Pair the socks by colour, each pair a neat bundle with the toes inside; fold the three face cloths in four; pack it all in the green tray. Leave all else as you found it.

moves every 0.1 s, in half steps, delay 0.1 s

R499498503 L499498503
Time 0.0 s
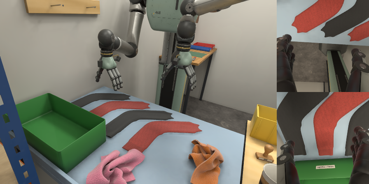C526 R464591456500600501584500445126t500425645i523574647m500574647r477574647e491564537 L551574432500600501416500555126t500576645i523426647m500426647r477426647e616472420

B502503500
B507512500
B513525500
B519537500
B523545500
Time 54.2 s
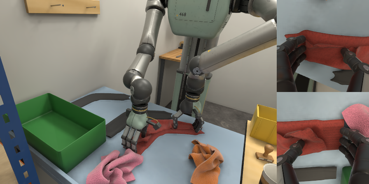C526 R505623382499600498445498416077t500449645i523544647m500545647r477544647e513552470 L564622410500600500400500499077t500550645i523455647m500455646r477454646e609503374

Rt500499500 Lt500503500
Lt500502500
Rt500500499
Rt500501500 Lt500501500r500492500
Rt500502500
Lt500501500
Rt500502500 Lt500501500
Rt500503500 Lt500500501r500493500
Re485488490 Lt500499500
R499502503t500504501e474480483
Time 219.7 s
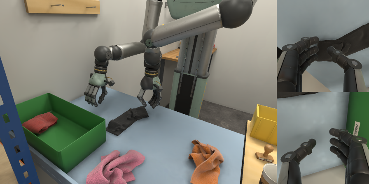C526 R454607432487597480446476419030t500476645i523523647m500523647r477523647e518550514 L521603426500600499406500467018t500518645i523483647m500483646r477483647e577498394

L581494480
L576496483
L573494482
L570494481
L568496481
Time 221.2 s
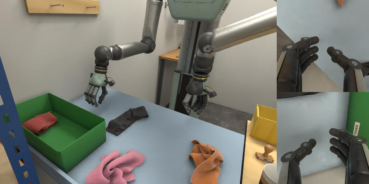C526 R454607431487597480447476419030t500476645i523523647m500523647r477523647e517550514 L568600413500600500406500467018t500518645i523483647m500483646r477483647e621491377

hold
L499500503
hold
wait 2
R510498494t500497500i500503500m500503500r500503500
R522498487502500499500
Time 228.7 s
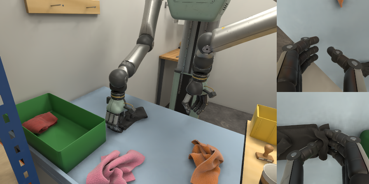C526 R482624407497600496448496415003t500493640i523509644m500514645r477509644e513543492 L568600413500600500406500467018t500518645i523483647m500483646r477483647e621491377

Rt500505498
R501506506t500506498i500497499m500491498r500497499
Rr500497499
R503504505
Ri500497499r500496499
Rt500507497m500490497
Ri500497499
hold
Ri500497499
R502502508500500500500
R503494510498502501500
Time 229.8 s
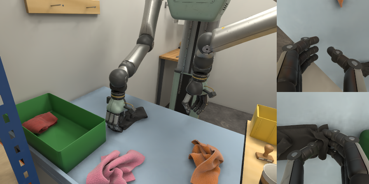C526 R482624407497600496448495415003t500493641i523507644m500514646r477507645e513544492 L568600413500600500406500467018t500518645i523483647m500483646r477483647e621491377

R505486509497502502500
R505476509494502501500
R507470512492504502500t500508497r500497499
R508468514491504505500m500490497
R511470514491504505500
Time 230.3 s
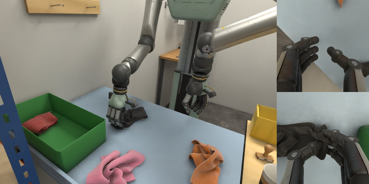C526 R483619409495600492446491416003t500493641i523506644m500514646r477506645e515546498 L568600413500600500406500467018t500518645i523483647m500483646r477483647e621491377

R512474516491504505500i500497500m500489497
R513476518492504507500t500508496r500497499
R512476521492504507500
R514476524491504505500t500509496i500497499m500488496
R518478526490504506500r500497499
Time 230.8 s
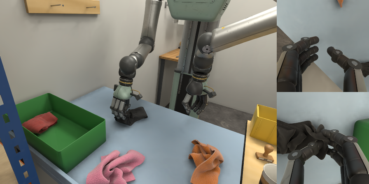C526 R486612414488598484444480420003t500493642i523505645m500514647r477505644e516549509 L568600413500600500406500467018t500518645i523483647m500483646r477483647e621491377

R520480530491504508500
R520482530492504507500
R519486528491504505500t500509496i500497499
R522490529490504506500r500497499
R521494527491504508500
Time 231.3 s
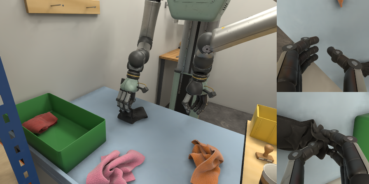C526 R491607421482595476442470424003t500494642i523504645m500514648r477504644e514550523 L568600413500600500406500467018t500518645i523483647m500483646r477483647e621491377

R522498529492504507500t500509496
R522502529493504504500
R522506529493506504500
R525508530492506507500t500509496m500487495
R525510530492506507500i500497499
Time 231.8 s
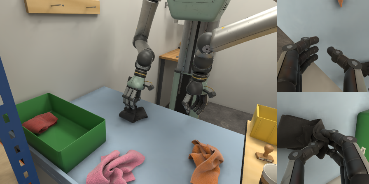C526 R496607427476592471441462429003t500494642i523504645m500514648r477504644e506548533 L568600413500600500406500467018t500518645i523483647m500483646r477483647e621491377

R521510527494506506500r500497499
R521512527494504506500
R521514527494504506500t500509496
R522514524495504503500
R519516521497504502500
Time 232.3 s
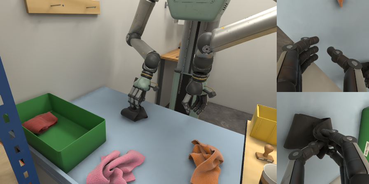C526 R502611434468588466441453434002t500494642i523504645m500514648r477503644e495545536 L568600413500600500406500467018t500518645i523483647m500483646r477483647e621491377

R519520521498504501500m500486495
R517522520497504502500
R515522517
R513520513498502501500
R511516510
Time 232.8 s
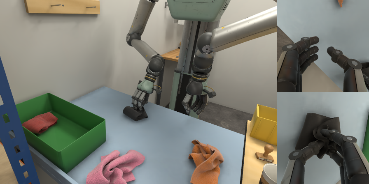C526 R506616439466587465439451438002t500494642i523504645m500514648r477503644e495545536 L568600413500600500406500467018t500518645i523483647m500483646r477483647e621491377

R507510508
hold
hold
R501500502
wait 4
R501498502t500508496i500498499m500488495r500499499
Rt500499500i500505501m500494497r500505501
Rt500489502i500511501m500501498r500512502
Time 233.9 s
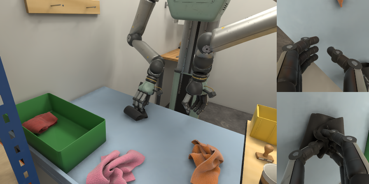C526 R507618440466587465439451438002t500494642i523504645m500514648r477503644e497545537 L568600413500600500406500467018t500518645i523483647m500483646r477483647e621491377

R501498502t500486503i500513502m500503499r500514502
Rt500486502i500512501m500504499
R501498502i500507501
Rt500496500i500503500m500502500
Rt500499500
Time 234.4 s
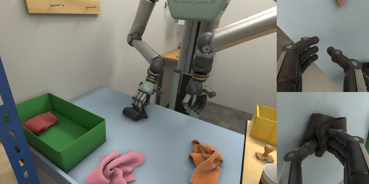C526 R507618440466587465439451438019t500481645i523518646m500517646r477517646e497545537 L568600413500600500406500467018t500518645i523483647m500483646r477483647e621491377

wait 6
R503498505
R507498508502500499500
R509500511
R512500512502500496500
R513500513504500495500
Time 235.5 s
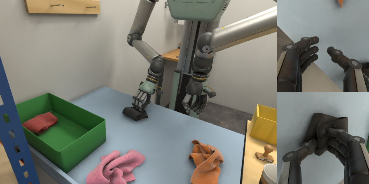C526 R508618441466588466439452438020t500480645i523519646m500518646r477518646e497545537 L568600413500600500406500467018t500518645i523483647m500483646r477483647e621491377

R514500515505500497500i500499500
R514500515505500497500
R515500514506500494500
R517500518506500494500
R516500519506500494500
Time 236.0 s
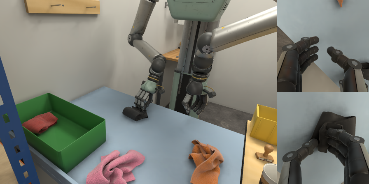C526 R512619445470590470437457435020t500480645i523518646m500518646r477518646e498545539 L568600413500600500406500467018t500518645i523483647m500483646r477483647e621491377

R515498517506500494500
R514498515506502494500
R513492513505504492500
R512482512505504492500t500498500i500503500m500502500r500502500
R509472511505506492500t500494500i500506500m500506500r500506500
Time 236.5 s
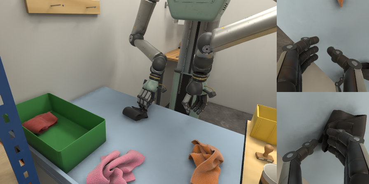C526 R516618449475594475434465434020t500480645i523518646m500518646r477518646e500545542 L568600413500600500406500467018t500518645i523483647m500483646r477483647e621491377

R507468508505506492500t500491500i500510500m500509500r500509500
R504472502503510493500t500489500i500511500m500511500r500511500
R501476497503512493500
R499480491503514493500t500494500i500505500
R498482485503516493500
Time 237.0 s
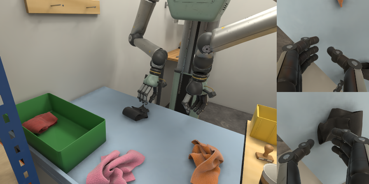C526 R517611450480596480426472438041t500470645i523529646m500529647r477529647e499545541 L568600413500600500406500467018t500518645i523483647m500483646r477483647e621491377

R494484482501516495500
R492488482501514495500
R493490484502510496500
R495494487501508497500
R498496492
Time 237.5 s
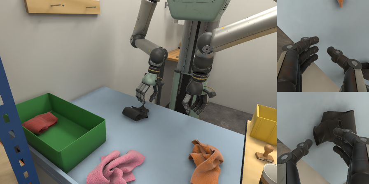C526 R516608445483597485418477448046t500467645i523531646m500531647r477531647e502547536 L568600413500600500406500467018t500518645i523483647m500483646r477483647e621491377

hold
hold
hold
R495498499501496502500
R484498493499494503500
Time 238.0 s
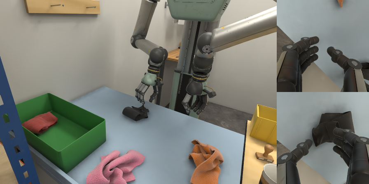C526 R516607444483597485417477449046t500467645i523531646m500531647r477531647e503547535 L568600413500600500406500467018t500518645i523483647m500483646r477483647e621491377

R476500487499490503500
R474500483499486503500
R470500481499484505500
R467500480499482505500
R467500476499482505500
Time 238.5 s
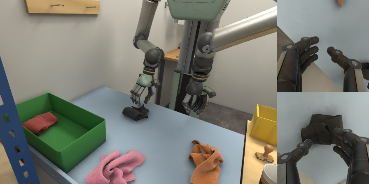C526 R508608439481597482424474440046t500467645i523531646m500531647r477531647e506548535 L568600413500600500406500467018t500518645i523483647m500483646r477483647e621491377

R469502474499482505500
R468500473499482505500
R469502472499484505500
R469504467498490504500
R468508466498496501500
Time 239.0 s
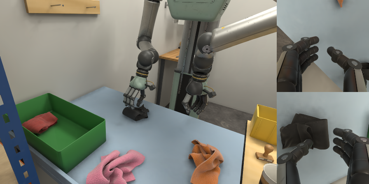C526 R499609431480596479436471429046t500467645i523531646m500531647r477531647e512549532 L568600413500600500406500467018t500518645i523483647m500483646r477483647e621491377

R469512467
R475516473
R486518485
R496520498
R503520505
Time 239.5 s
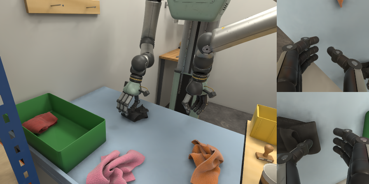C526 R493613424481596479436471428046t500467645i523531646m500531647r477531647e517550525 L568600413500600500406500467018t500518645i523483647m500483646r477483647e621491377

R505518509
R506510510
R508504514
R513502518
R517502520
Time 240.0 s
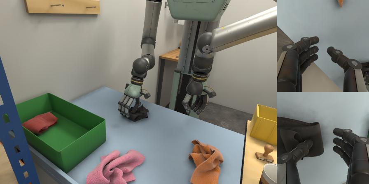C526 R495617427481596478436471428045t500468645i523531646m500531647r477531647e519550526 L568600413500600500406500467018t500518645i523483647m500483646r477483647e621491377

R519500524
R520498525t500499501
R522500524
R520500523
R518502522
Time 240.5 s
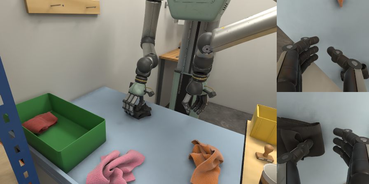C526 R500617432481596478437471428045t500468645i523531646m500531647r477531647e518550532 L568600413500600500406500467018t500518645i523483647m500483646r477483647e621491377

R518502522t500498500
R518502522
R518502522
R518500522
R518500522t500497500
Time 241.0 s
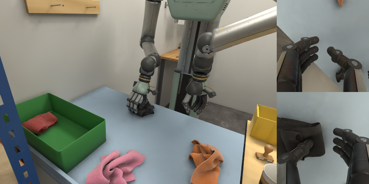C526 R504617437481596478437471428045t500468645i523531646m500531647r477531647e518549537 L568600413500600500406500467018t500518645i523483647m500483646r477483647e621491377

R518502522
R517502520t500497501
R516500519
R516500519t500497501
R515494517502502499500t500497501
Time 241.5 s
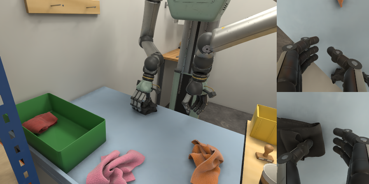C526 R509617442480596478437471428045t500468645i523531646m500531647r477531647e516548541 L568600413500600500406500467018t500518645i523483647m500483646r477483647e621491377

R515486517504504495500
R514478515504504495500t500497500
R513474513503502498500
R508476509503502498500
R505482509t500501500
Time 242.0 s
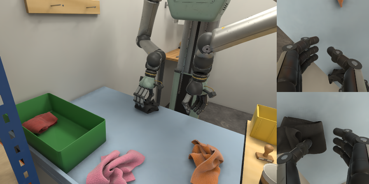C526 R513613446482597481434474429047t500466645i523531646m500531647r477531647e511548542 L568600413500600500406500467018t500518645i523483647m500483646r477483647e621491377

Rt500502500
hold
R501498502
hold
hold
hold
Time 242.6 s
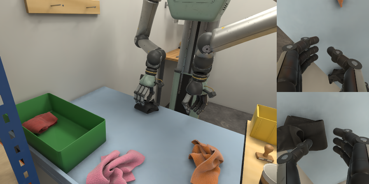C526 R513611447483597483434476429046t500467645i523531646m500531647r477531647e509547542 L568600413500600500406500467018t500518645i523483647m500483646r477483647e621491377

hold
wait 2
R506498506t500499500i500502500m500502500r500502500
R511498510t500496500i500505500m500505500r500505500
R514496515500498500500t500492500i500509500m500509500r500509500
R518496519t500489500i500511500m500511500r500511500
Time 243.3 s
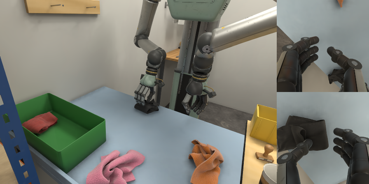C526 R514611448483597483434476429047t500467645i523531646m500531647r477531647e508547542 L568600413500600500406500467018t500518645i523483647m500483646r477483647e621491377

R519498521500498500500t500487500i500512500m500512500r500512500
R521498520502498499500t500487500i500512500m500512500r500512500
R521496520501496497500t500490500i500510500m500510500r500510500
R518496519i500506500m500506500r500506500
R519498521500498500500
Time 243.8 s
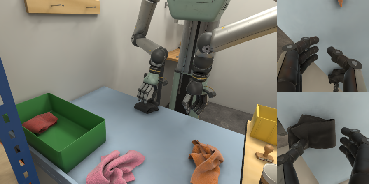C526 R519610453484597483435477427079t500451646i523548647m500548647r477548647e504546544 L568600413500600500406500467018t500518645i523483647m500483646r477483647e621491377

R516498519500498500500
R515498517500496500500
R516498516502496499500
R513498513502496499500
R512500512
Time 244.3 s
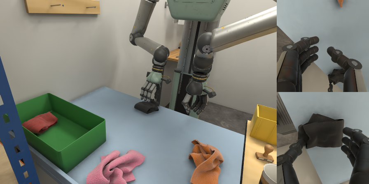C526 R523610457485597482437477426085t500448645i523550647m500550647r477550647e500544545 L568600413500600500406500467018t500518645i523483647m500483646r477483647e621491377

R511500510500498500500
R507498508500496500500
hold
R502500503
R504502502
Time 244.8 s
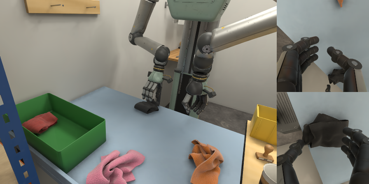C526 R525610459486597483439478424085t500448645i523550647m500550647r477550647e499544546 L568600413500600500406500467018t500518645i523483647m500483646r477483647e621491377

R504506502498500501500
R502512503497500502500
R503518505
R502522503498500501500
R501522502497500502500
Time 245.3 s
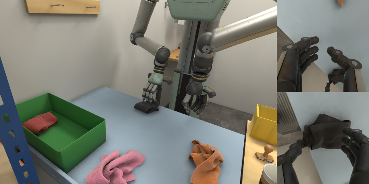C526 R526613459485597481440476424085t500448645i523551647m500550647r477550647e501544548 L568600413500600500406500467018t500518645i523483647m500483646r477483647e621491377

R500524500
R501522502
R501518502498500501500
R501512502
hold
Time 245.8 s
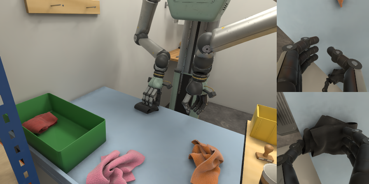C526 R526619460484597480440474424085t500448645i523551647m500550647r477550647e508545551 L568600413500600500406500467018t500518645i523483647m500483646r477483647e621491377

hold
hold
R503500505498500501500t500503500
R504500507497500502500i500498500m500499500r500499500
R502500508498500504500t500502500i500499500m500500499r500500499
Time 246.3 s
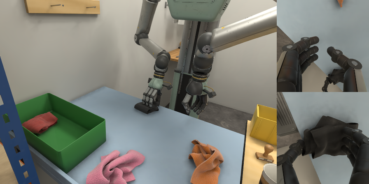C526 R526620460484596479440474424084t500448645i523551647m500551647r477550647e508545551 L568600413500600500406500467018t500518645i523483647m500483646r477483647e621491377

R501498506498500504500t500505500i500498500m500498500r500498500
R504498507497498502500t500499499m500499500r500499500
R505500509497498502500t500502499i500495500m500496500r500496500
R504500507t500502500i500495500m500495500r500495500
R504500507497500502500i500495500m500495500r500495500
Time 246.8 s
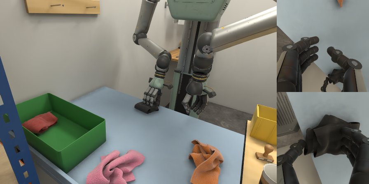C526 R527620461481595476442470425079t500452645i523547647m500548646r477548646e506544551 L568600413500600500406500467018t500518645i523483647m500483646r477483647e621491377

R506500506497500502500i500495500m500495500r500495500e490500494
R504500507497500502500t500504500i500495500m500495500r500495500
R503498505497500502500t500507500i500495500m500495500r500495500
R504498507498500504500t500504500i500495500m500495500r500495500
R504500507498500504500t500504500i500495500m500495500r500495500
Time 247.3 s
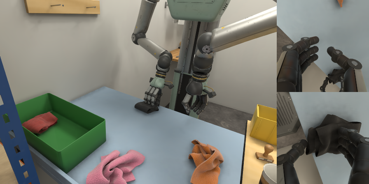C526 R528620462479594473442466426067t500457645i523541647m500541646r477541646e504544551 L568600413500600500406500467018t500518645i523483647m500483646r477483647e621492377

R504500507495500503500t500504500i500495500m500495500r500495500
R504500507495500503500t500505500i500495500m500495500r500495500
R504500507497500502500i500495500m500495500r500495500
R504500507498500504500t500505500i500495500m500495500r500495500
R504500507496500505500t500505500i500495500m500495500r500495500
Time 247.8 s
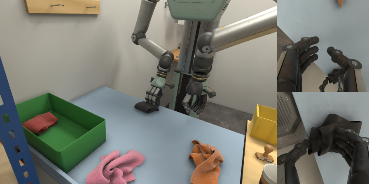C526 R529620464477593470443462427056t500462645i523534647m500535646r477535646e504544550 L568600413500600500406500467018t500518645i523483647m500483646r477483647e621492377

R506500506495500503500t500505500i500496500m500495500r500495500
R504500507497500502500t500505500i500495500m500495500r500495500
R504500507497500502500t500505500m500495500r500495500
R504500507495500503500t500506500
Rt500505499i500498500
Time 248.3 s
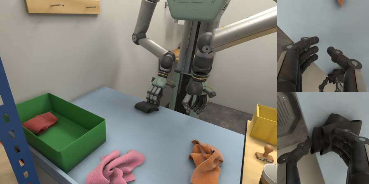C526 R530621465474591467444458428043t500468645i523528647m500528647r477528647e504544551 L568600413500600500406500467018t500518645i523483647m500483646r477483647e621492377

Rt500502500i500499500
Rt500502500
Rt500501500
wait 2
R499498498502500499500t500497500i500503500m500503500r500503500
R500496496503500498500t500498500i500502500m500502500r500502500
R499496494505500497500t500495500i500505500m500505500r500505500
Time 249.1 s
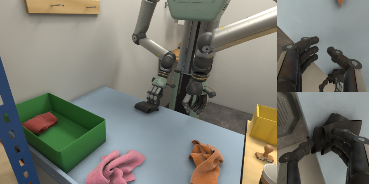C526 R530621465474590466445457429038t500472645i523527647m500527646r477527646e504544551 L568600413500600500406500467018t500518645i523483647m500483646r477483647e621492377

R498498497507498496500t500499500i500501500m500501500r500501500
R496500498509498495500t500496500i500504500m500504500r500504500
R496502498508500493500t500499500i500501500m500501500r500501500
R499502498509500492500t500497500i500502500m500502500r500503500
R500502500509500492500t500499500r500501500
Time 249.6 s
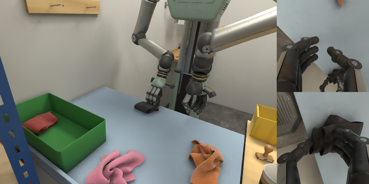C526 R529621463478593472443464426046t500468645i523531647m500531647r477531647e504544550 L568600413500600500406500467018t500518645i523483647m500483646r477483647e621492377

R499502498509500492500
R499502498509500492500i500499500m500499500
R500502500509500492500i500499500m500499500
R500502500508500493500r500499500
hold
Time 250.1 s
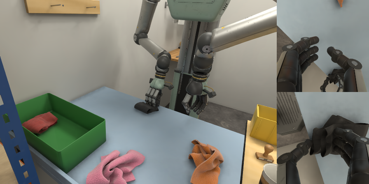C526 R529622463485597481441476423047t500467645i523531647m500531647r477532647e508544552 L568600413500600500406500467018t500518645i523483647m500483646r477483647e621492377

R501500502502500499500
hold
Ri500501500m500501500
hold
hold
R500500500502500499500t500501500i500499500m500499500
